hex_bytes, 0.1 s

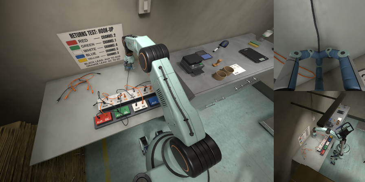R -60 603 628, 0 100 0, -67 0 75, 0, tips 0 -5 131, 7 3 131, -6 3 131. Base. Camera 1503, 0 85 53, 100 0 0

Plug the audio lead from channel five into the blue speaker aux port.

8008007B1800800800FFF80076D84089A854867766853866800800800
